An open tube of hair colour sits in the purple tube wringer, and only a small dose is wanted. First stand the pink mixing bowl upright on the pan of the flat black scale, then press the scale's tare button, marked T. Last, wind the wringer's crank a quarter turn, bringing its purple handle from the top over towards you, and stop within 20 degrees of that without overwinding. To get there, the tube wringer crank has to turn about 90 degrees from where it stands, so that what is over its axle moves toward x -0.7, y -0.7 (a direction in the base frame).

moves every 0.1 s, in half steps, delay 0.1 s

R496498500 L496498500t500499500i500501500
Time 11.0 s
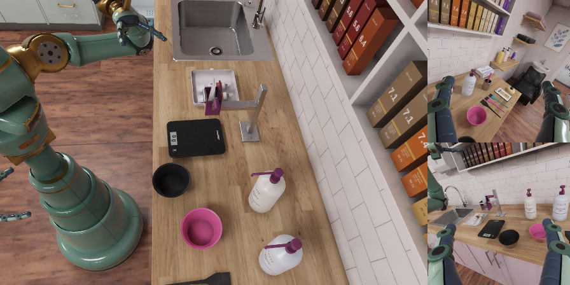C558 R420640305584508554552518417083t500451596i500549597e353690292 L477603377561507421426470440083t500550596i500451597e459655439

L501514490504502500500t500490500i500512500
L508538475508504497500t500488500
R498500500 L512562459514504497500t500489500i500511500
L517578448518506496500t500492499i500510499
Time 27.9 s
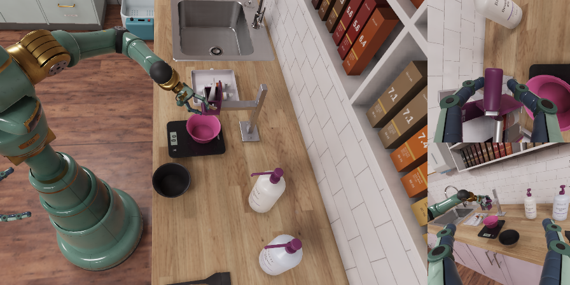C558 R420640305584508554552518417083t500450596i500549597e353690292 L512680393576557470438578493019t500514597i500484598e440666453

L490522499504500478500i500512496
L494518501502500482500
L494514501501500488500
L494510501501500492500
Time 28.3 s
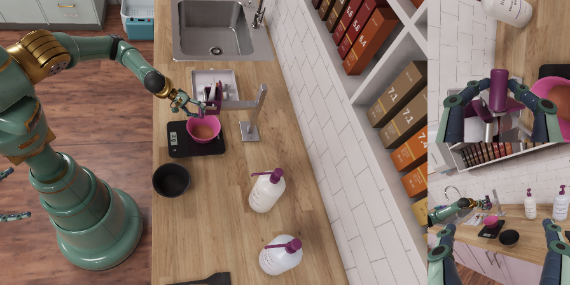C558 R420640305584508554552518417083t500450596i500549597e353690292 L511684393584545471451587494015t500514597i500488596e434673452

Li500508497
Lt500499499
Li500507497
hold
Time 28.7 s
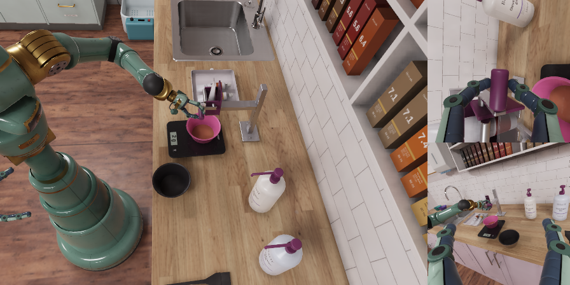C558 R420640305584508554552518417083t500450596i500549597e353690292 L510685393586543471454589495015t500514597i500488596e432675452

Lt500505500i500500499
Lt500509500i500497499
L496498502i500495499
L494496503t500504500i500495500
L490494503i500494501
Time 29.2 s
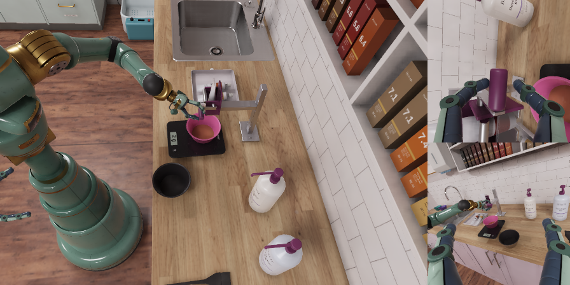C558 R420640305584508554552518417083t500450596i500549597e353690292 L510685393585543471453588495025t500521596i500486596e432675452

L474484505500502500500i500495501
L456472504500506500500
L449462491500516500500
L449456477500526500500
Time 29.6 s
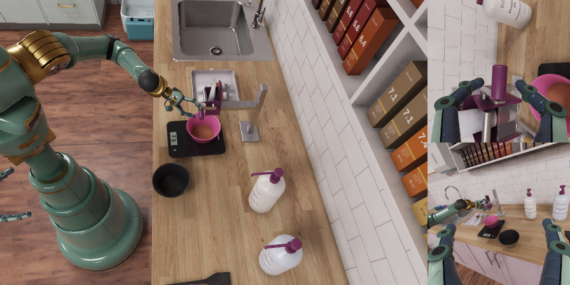C558 R421640305584508554552518417083t500450596i500549597e353690292 L505682393585543469453588496031t500522596i500480596e429674454

L459460474500524500500
L472472479500518500500
L485486489500510500500
L494492497
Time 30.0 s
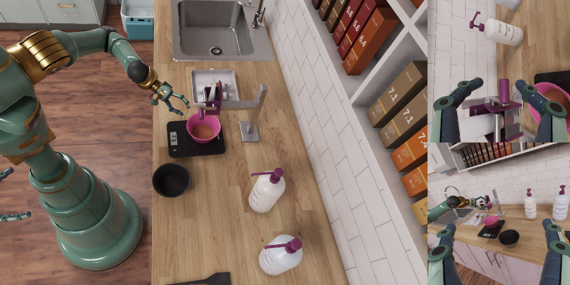C558 R420640305584508554552518417083t500450596i500549597e353690292 L497675388579544456453588503032t500522596i500479596e428670458

hold
L498498500
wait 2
L500500502
L500502502
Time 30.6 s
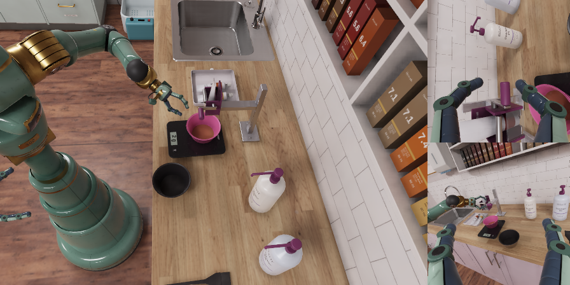C558 R420640305584508554552518417083t500450596i500549597e353690292 L496674388578544455453588504032t500522596i500479596e428669458

hold
hold
hold
hold
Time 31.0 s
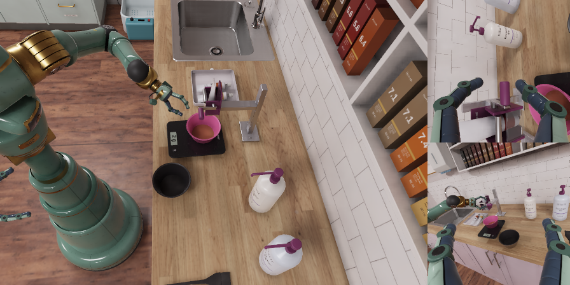C558 R420640305584508554552518417083t500450596i500549597e353690292 L497674388578544455453588504032t500522596i500479596e428669458

hold
hold
hold
hold
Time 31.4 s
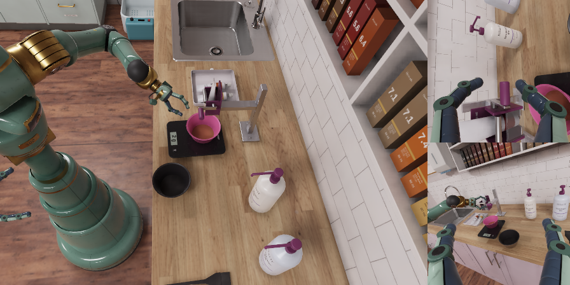C558 R420640305584508554552518417083t500450596i500549597e353690292 L497674388578544455453588504032t500522596i500479596e428669458

hold
hold
hold
hold
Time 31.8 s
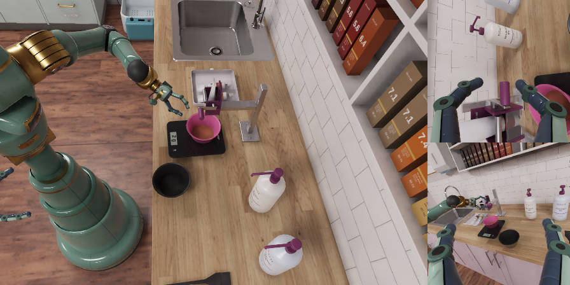C558 R420640305584508554552518417083t500450596i500549597e353690292 L497674388578544455453588504032t500522596i500479596e428669458

done
